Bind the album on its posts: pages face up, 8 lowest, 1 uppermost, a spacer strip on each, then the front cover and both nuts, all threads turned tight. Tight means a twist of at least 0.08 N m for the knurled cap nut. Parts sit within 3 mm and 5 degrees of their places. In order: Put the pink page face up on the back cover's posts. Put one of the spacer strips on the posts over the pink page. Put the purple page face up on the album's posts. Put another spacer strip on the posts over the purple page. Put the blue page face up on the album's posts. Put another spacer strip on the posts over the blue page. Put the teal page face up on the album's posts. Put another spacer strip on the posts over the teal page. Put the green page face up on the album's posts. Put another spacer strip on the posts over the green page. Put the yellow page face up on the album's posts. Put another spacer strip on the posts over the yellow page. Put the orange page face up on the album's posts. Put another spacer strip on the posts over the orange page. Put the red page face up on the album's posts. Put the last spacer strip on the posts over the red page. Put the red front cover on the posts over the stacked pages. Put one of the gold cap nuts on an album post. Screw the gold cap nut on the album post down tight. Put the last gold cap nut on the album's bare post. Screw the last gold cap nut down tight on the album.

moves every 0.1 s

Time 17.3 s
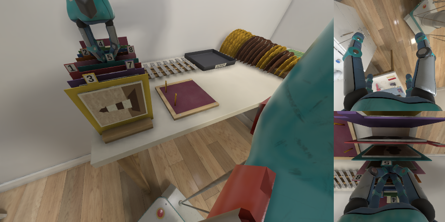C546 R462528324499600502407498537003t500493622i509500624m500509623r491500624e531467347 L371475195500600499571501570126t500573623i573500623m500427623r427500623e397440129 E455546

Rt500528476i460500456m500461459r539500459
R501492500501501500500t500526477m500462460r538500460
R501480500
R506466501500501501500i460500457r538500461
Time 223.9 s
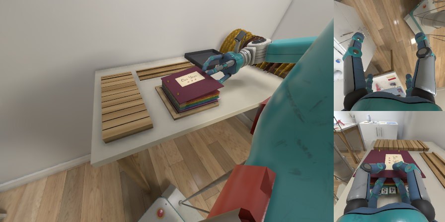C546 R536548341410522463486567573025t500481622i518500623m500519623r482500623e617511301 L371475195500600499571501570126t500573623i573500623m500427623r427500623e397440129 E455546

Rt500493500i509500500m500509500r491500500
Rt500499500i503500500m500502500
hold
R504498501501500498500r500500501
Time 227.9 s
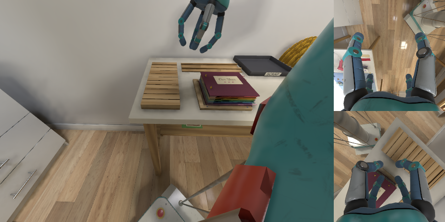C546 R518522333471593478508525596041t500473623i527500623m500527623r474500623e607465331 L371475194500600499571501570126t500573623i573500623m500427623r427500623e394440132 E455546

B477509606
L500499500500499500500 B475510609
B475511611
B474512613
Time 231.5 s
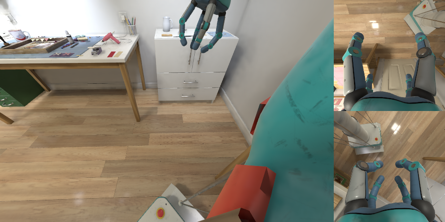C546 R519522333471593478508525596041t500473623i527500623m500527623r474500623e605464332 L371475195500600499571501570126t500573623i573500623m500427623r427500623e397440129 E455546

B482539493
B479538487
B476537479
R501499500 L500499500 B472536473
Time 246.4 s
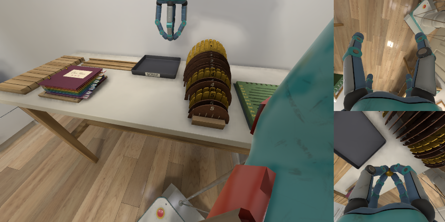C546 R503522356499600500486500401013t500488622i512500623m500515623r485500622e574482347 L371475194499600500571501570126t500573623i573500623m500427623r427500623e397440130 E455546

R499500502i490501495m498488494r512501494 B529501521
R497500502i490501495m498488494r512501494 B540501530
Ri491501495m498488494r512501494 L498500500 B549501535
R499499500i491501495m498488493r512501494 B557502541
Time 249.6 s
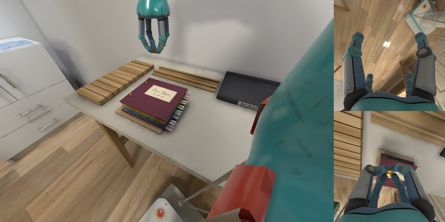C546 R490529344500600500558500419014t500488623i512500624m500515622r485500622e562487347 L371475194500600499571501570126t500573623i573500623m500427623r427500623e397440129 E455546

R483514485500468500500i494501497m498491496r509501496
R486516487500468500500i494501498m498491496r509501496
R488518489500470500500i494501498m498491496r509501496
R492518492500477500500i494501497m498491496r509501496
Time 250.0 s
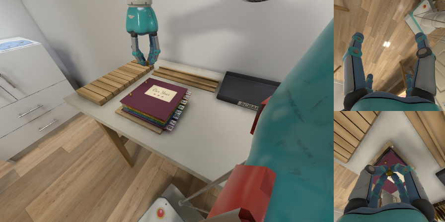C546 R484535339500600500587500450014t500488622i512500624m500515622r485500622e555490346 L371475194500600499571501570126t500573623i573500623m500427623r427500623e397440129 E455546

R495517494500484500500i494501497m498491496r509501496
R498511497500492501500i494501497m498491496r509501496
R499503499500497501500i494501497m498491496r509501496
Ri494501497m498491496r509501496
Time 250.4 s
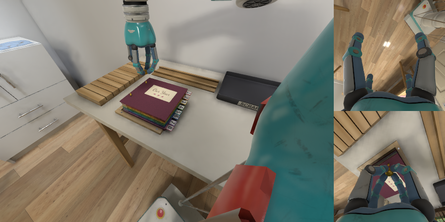C546 R482542337499600500595500469014t500488622i512500624m500515622r485500622e554492346 L371475194500600499571501570126t500573623i573500623m500427623r427500623e397440129 E455546

Ri494501497m498491496r509501496
R501499499t500504499i494501497m498491496r509501496
Ri494501497m498491496r509501496
R501501499i494501497m498491496r509501496
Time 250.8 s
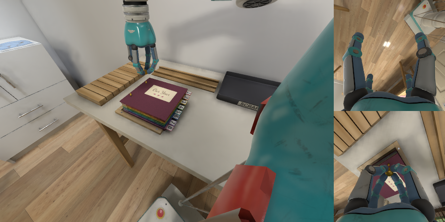C546 R482542337499600500595501469014t500488623i512500623m500515622r485500622e554492346 L371475194500600499571501570126t500573623i573500623m500427623r427500623e397440129 E455546

R500503498i494501497m498491496r509501496
R500504498i494501497m498491496r509501496
R500504498i494501497m498491496r509501496
R500504498i494501497m498491496r509501496
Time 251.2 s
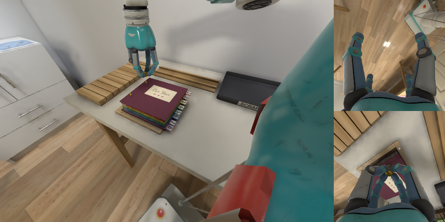C546 R482544337499600500595501469014t500488623i512500623m500515622r485500622e554493345 L371475194500600499571501570126t500573623i573500623m500427623r427500623e397440129 E455546

R501504499500500499500i494501497m498491496r509501496
R501504499i494501497m498491496r509501496
R500504499i494501497m498491496r509501496
R500504499i494501497m498491496r509501496
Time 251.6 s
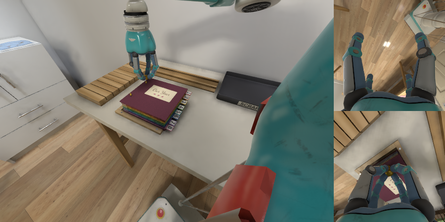C546 R482546336500600500595500469014t500488623i512500623m500515622r485500622e554494345 L371475194500600499571501570126t500573623i573500623m500427623r427500623e397440129 E455546

R501503500i494501497m498491496r509501496
R501503500i494501497m498491496r509501496
R500503500i494501497m498491496r509501496
R500503499i494501497m498491496r509501496
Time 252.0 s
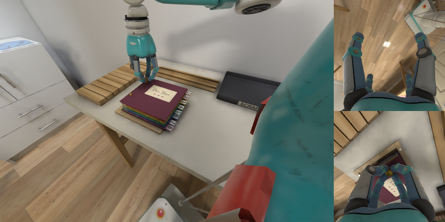C546 R482548336500600500595500469014t500488623i512500623m500515622r485500622e554495345 L371475194500600499571501570126t500573623i573500623m500427623r427500623e397440129 E455546

R500502499i494501497m498491496r509501496
R501501500i494501497m498491496r509501496
R501501500i494501497m498491496r509501496
R501501499i494501497m498491496r509501496
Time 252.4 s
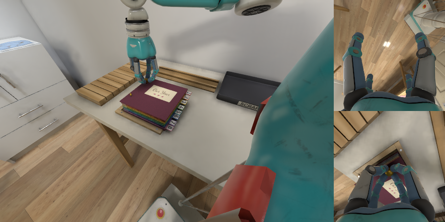C546 R482550336500600500595500469014t500488623i512500623m500515622r485500622e554496344 L371475194500600499571501570126t500573623i573500623m500427623r427500623e397440129 E455546

R501501499i494501497m498491496r509501496
Rt499504497i494501497m498491496r509501496
R501498499t499505497i493501497m498491496r509501496
Ri493501497m498491496r509501496
Ri493501497m498491496r509501496
Ri493501497m498491496r509501496
Ri493501497m498491496r509501496
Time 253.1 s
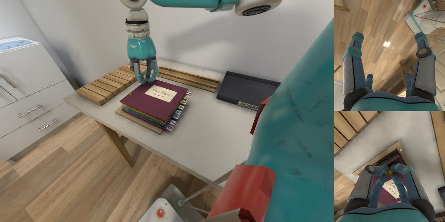C546 R482550336500600500595500469014t500488623i512500623m500514622r485500622e554496344 L371475194500600499571501570126t500573623i573500623m500427623r427500623e397440129 E455546

Ri493501497m498491496r509501496
R501499499500509500500t499506497i491501496m498490495r511501495
R501500499500532501500i491501496m498490495r511501495
R501501499500551501500i491501495m498489495r510501495
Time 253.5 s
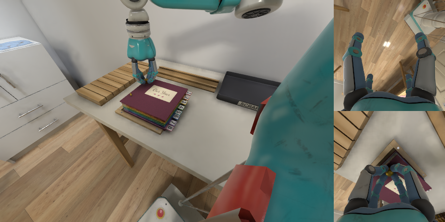C546 R482550336499600500580500440013t500488623i512500623m500514622r486500622e554497344 L371475194500600499571501570126t500573623i573500623m500427623r427500623e397440129 E455546

R501500499500558500500i491501495m498490495r509501495
R501500499499560500500i491501496m498490495r509501496
R501500498500560500500i492501496m498490495r509501496
R501499498500559500500i492501496m498490495r509501496
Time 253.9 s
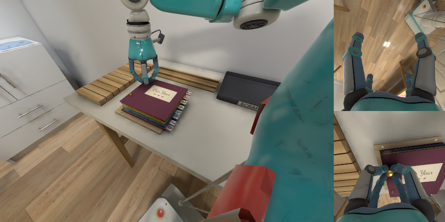C546 R482550336499600500515500401013t500488623i512500623m500514622r486500622e555502341 L371475194500600499571501570126t500573623i573500623m500427623r427500623e397440129 E455546

R500499498500559501500i492501496m498490495r509501496e500518490
R500499498499560501500i492501496m498491495r509501496
R500499498499560501500i492501497m498491496r509501496e499511494
R500500498500559500500i492501497m497491496r509501496e499506497
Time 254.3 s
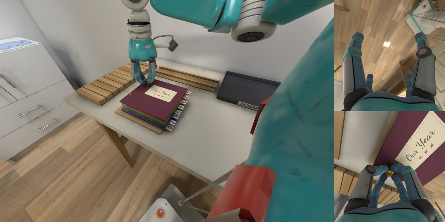C546 R482550336498600500424499435013t500488622i512500623m500514622r485500622e555508338 L371475194500600499571501570126t500573623i573500623m500427623r427500623e397440129 E455546

R499499498500559500500i492501497m497491496r509501496e499501499
R499499498499560501500i492501496m497490496r509501496e500498501
R499500499499559501500i493501496m497491496r509501496e500500500
R499500499499559500500i493501496m497490495r510501495e498502499
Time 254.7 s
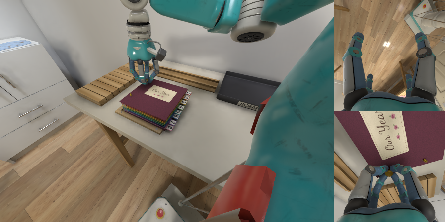C546 R482550335498600500402498518013t500488622i511500623m500514622r485500622e554509338 L371475194500600499571501570126t500573623i573500623m500427623r427500623e397440129 E455546

R499499499500560500500i493501496m497490495r510501495e499499500
R499499499500560501500i493501497m497491496r509501496e499498501
R499499500500559501500t499505498i493501497m497491496r509501496e500497502
R499499500499559501500t499505498i493501497m497490496r509501496e499500500
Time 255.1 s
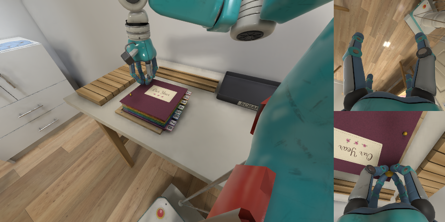C546 R481550335499600501452499588013t500488622i512500623m500514623r485500622e554508338 L371475194500600499571501570126t500573623i573500623m500427623r427500623e397440129 E455546

R499499500499560501500t499504498i495501497m497492495r509501496e499500500
R500500501500560501500i496501498m497493496r507501497e499500500
R500500501500559500500i494501497m497491495r508501496e499500500
R500499501499559500500i495501498m498493497r509501496e499498501
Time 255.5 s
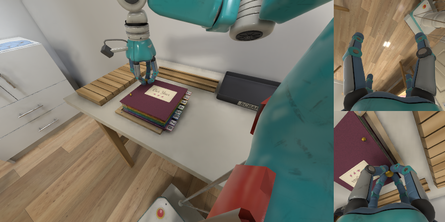C546 R481551336500600501539499592013t500488622i512500623m500514622r485500622e553508338 L371475194500600499571501570126t500573623i573500623m500427623r427500623e397440129 E455546

R500499501499560501500t499503499i496501498m498493497r508501496
R500499500500551501500i496501498m498493497r507501497
R501499500500527500500i495501498m498492497r508501497
R500499500500508500500i495501498m498493497r508501497
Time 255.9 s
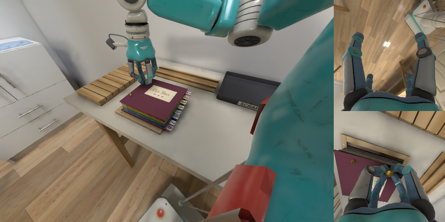C546 R481551336500600500583500556014t500488623i512500623m500515623r485500622e553511336 L371475194500600499571501570126t500573623i573500623m500427623r427500623e397440129 E455546

Ri495501498m498493496r508501496
Ri495501498m498492496r509501496
Rt500502499i497501499m499495498r505501498
R501499499500499500500t500501500i499500500m500499500r501500500
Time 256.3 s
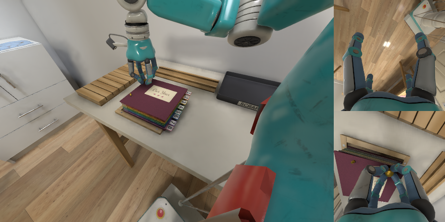C546 R481551336500600500583500556014t500488623i512500623m500515623r485500622e553511336 L371475194500600499571501570126t500573623i573500623m500427623r427500623e397440129 E455546

R501498499500489500500t500499500i501500500m500501500r499500500
R502498499500466500500t500497500i502500500m500502500r497500500e504488508
R502497499500448500500t500496500i504500500m500504500r496500500
R501497499500442500500t500496500i503500499
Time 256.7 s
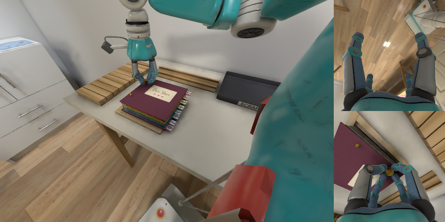C546 R482550336499600500541500591020t500484623i516500624m500518623r482500623e554507339 L371475194500600499571501570126t500573623i573500623m500427623r427500623e397440129 E455546

R500498499501442500500i503500499m500501500r499500500
R501499500501441500500t500498500i503500500
R501499500500441499500t500498500m500500501r500500501
R501498500500441499500m500501500r499500500
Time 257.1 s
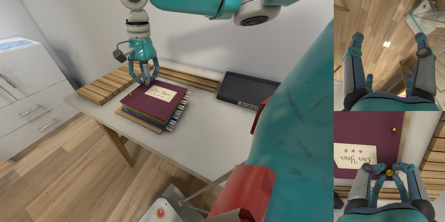C546 R482550336499600500455500589024t500481623i518500623m500519623r481500623e554501342 L371475194500600499571501570126t500573623i573500623m500427623r427500623e397440129 E455546

R500498500500441500500i501500500
R500499500500441500500
R500499500501441500500
R501498500501441500500
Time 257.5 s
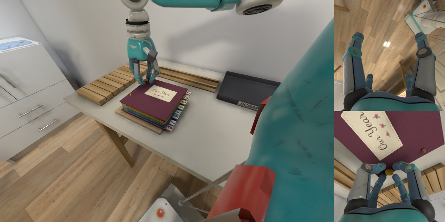C546 R482550336499600500405499532025t500481623i519500623m500519623r481500623e554495345 L371475194500600499571501570126t500573623i573500623m500427623r427500623e397440129 E455546

R501498499500441499500
R500499499500441499500
R500499500501441500500
R501499500501440500500
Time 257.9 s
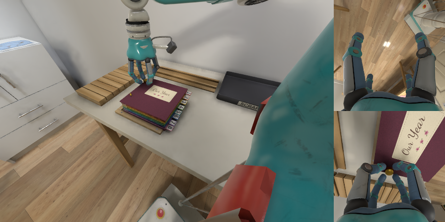C546 R482550336499600500422500437025t500481623i519500623m500519623r481500623e554491346 L371475194500600499571501570126t500573623i573500623m500427623r427500623e397440129 E455546

R501499499500440500500
R500498500500441500500
R500498500501441499500e497488503
R501499500501441499500
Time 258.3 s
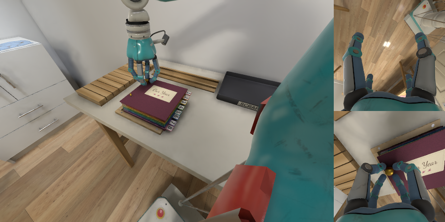C546 R482550336499600500489500401025t500481623i519500623m500519623r481500623e553486347 L371475195500600499571501570126t500573623i573500623m500427623r427500623e397440129 E455546

R501499499500441500500
R501499499500441500500
R500498500501441500500
R500498500501441500500
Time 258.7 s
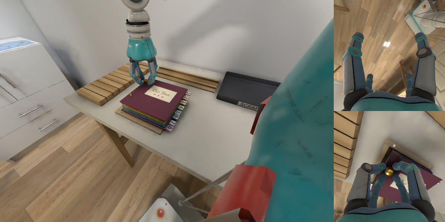C546 R482550336499600500578501437025t500481623i519500623m500519623r481500623e552483348 L371476194500600499571501570126t500573623i573500623m500427623r427500623e397440129 E455546

R501499500500450500500
R501499499500472500500
hold
hold
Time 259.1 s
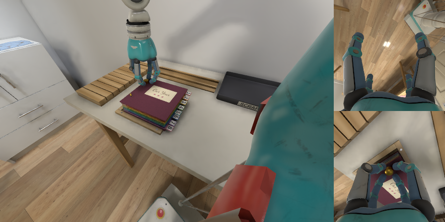C546 R482550336499600500595501469025t500481623i519500623m500519623r481500623e552482349 L371476194500600499571501570126t500573623i573500623m500427623r427500623e397440129 E455546

hold
hold
hold
hold
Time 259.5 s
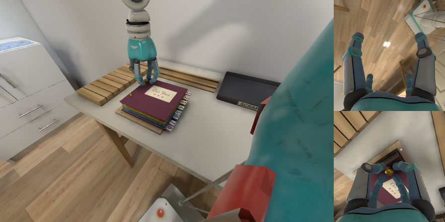C546 R482550336499600500595501468025t500481623i519500623m500519623r481500623e552482349 L371476194500600499571501570126t500573623i573500623m500427623r427500623e397440129 E455546

hold
Rt500505500i495500500m500496500r504500500
hold
Rt500505500i495500500m500496500r504500500
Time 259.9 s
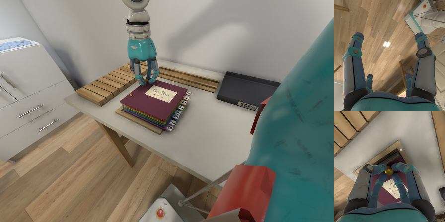C546 R482550336499600500595501468019t500485623i516500623m500517623r483500623e552482349 L371476194500600499571501570126t500573623i573500623m500427623r427500623e397440129 E455546

Rt500505500i494500500m500495500r504500500
Rt500500499i496500500r504500501
R501499499t500499499i500500499m500495500r504500500
Rt500503499i496500498m500498499r501500499
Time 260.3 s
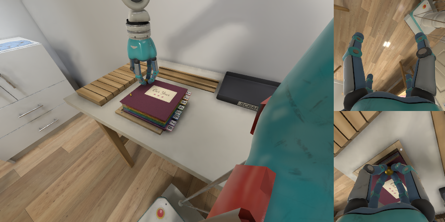C546 R482550336499600500595501468016t500484623i515500624m500513624r486500624e552482349 L371476194500600499571501570126t500573623i573500623m500427623r427500623e397440129 E455546

Rt500508498i491500496m500494497r506500497
Rt500510496i486500494m500491495r509500495
hold
Ri488500494m500491495r509500495
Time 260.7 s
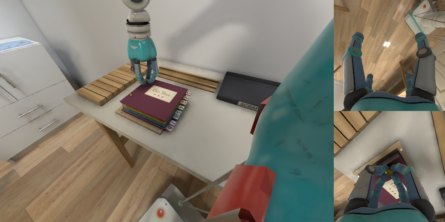C546 R482550336499600500595501468013t500487623i513500624m500513623r487500623e552482348 L371476194500600499571501570126t500573623i573500623m500427623r427500623e397440129 E455546

Rt500507497i489500495m500492496r508500496
Rt500508496i488500494m500491495r509500495
hold
Rt500506497i491499496m500494497r506499497
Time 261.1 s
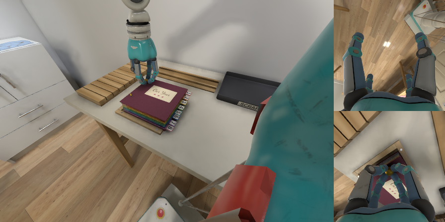C546 R482550336499600500595501468013t500487623i513500624m500513623r487500622e552482348 L371476194500600499571501570126t500573623i573500623m500427623r427500623e397440129 E455546

R501498499500509500500
R501498499500532500500t500507497i490499495m500493497r507499497
R501499499500551500500t500506497i491499496r506499497
R501499499499558501500t500507497i490499495r507499497
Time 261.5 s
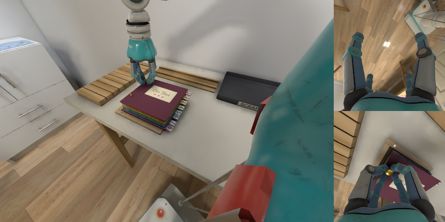C546 R482550336499600500565501424013t500486623i513500624m500513623r487500623e552483348 L371476194500600499571501570126t500573623i573500623m500427623r427500623e397440129 E455546

R501499500499560501500t500508497i489499495m500491496r509499496
R501499500500560500500t500508496i488499494e501505499
R501499499500559500500t500506497i492499496m500494497r506499497
R501498499500559500500i492499496r507499497
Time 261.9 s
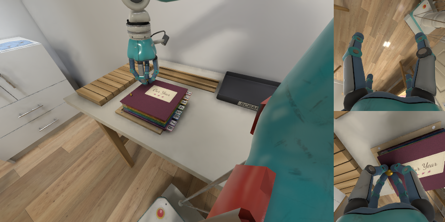C546 R482550336499600500482500402013t500487624i513500623m500513623r486500623e553486347 L371476194500600499571501570126t500573623i573500623m500427623r427500623e397440129 E455546

R501498499499560500500i492499497r507499497
R501499499499560501500i492499497r507499497
R501499499500559501500
R501499499500559500500
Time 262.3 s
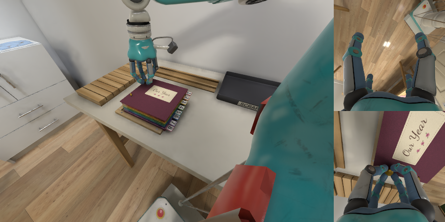C546 R482550336499600501412499453014t500487623i513500624m500514623r486500623e554490346 L371475194500600499571501570126t500573623i573500623m500427623r427500623e397440129 E455546

R501499499499560500500i491499496m500492496r508499496
R501499498499560501500i492499496r508499496
R500499498500559501500t500506497i491499495m500491496r509499496e501509497
R500499498500559500500t500507497i490499495m500490495r510499495
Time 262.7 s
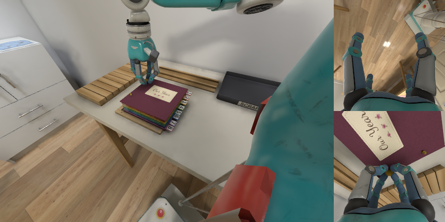C546 R482550336499600501408499540013t500487623i512500624m500514623r486500623e554495345 L371475194500600499571501570126t500573623i573500623m500427623r427500623e397440129 E455546

R500499498499559500500i490499495r510499495
R500499498499559501500i490499495r510499495
R500498498500559501500i490499495r510499495
R500498498500559500500i490499495r510499495
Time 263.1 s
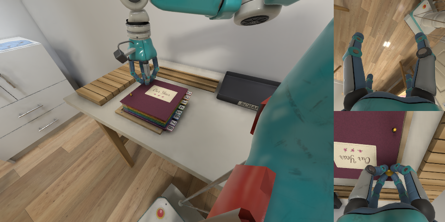C546 R482550335499600500473499596013t500487623i512500624m500514623r486500623e554500342 L371475194500600499571501570126t500573623i573500623m500427623r427500623e397440129 E455546

R500499499500560501500
R499499499500560501500e499513493
R499498499499559501500
R499498499499559501500
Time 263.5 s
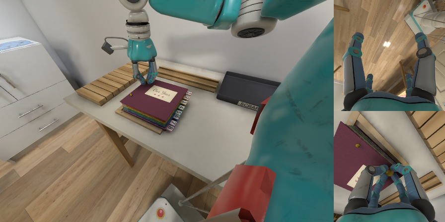C546 R482550336499600500549500587013t500487623i512500624m500514623r486500623e554506339 L371475195500600499571501570126t500573623i573500623m500427623r427500623e397440129 E455546

R499498499500550500500
R499498499500528500500
hold
hold
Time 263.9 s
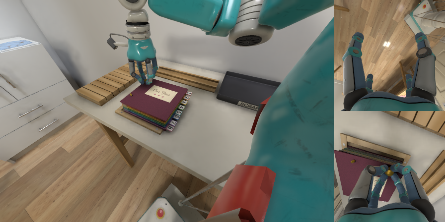C546 R482550336500600500584500555013t500487623i513500624m500514623r487500623e553511337 L371475194500600499571501570126t500573623i573500623m500427623r427500623e397440129 E455546

R499498499500498501500t500506497i491500495m500491495r508500496
R500498499500493500500t500502499i496500499m500496499r503500499
R500498499501473500500t500499500i501500500m500501500r499500500
R500498499501452500500t500498500i502500500m500502500r498500500
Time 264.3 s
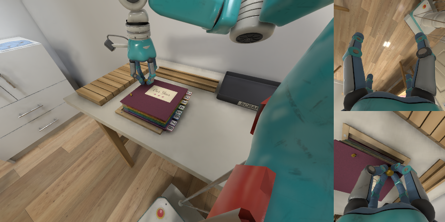C546 R482550336499600500565500576015t500486624i514500624m500515624r485500623e554509338 L371475194500600499571501570126t500573623i573500623m500427623r427500623e397440129 E455546

R500498499500443500500t500497500i503500500m500503500r497500500
R500498500500441500500t500496500i504500500m500503500r496500500
R501499500501441500500t500495500i505500500m500504500r495500500e501481510
R501499500501441500500i503500499m500502499r497500500
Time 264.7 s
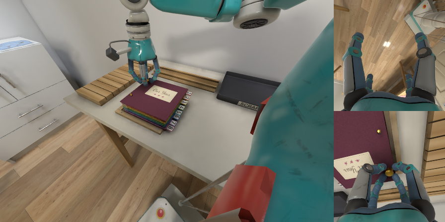C546 R482550335499600501493499600023t500482623i518500624m500518623r482500623e554502342 L371475194500600499571501570126t500573623i573500623m500427623r427500623e397440129 E455546

R501498500500441499500r499500500
R501499500500441499500
R500499500500441500500m500500501
R501499500500441500500
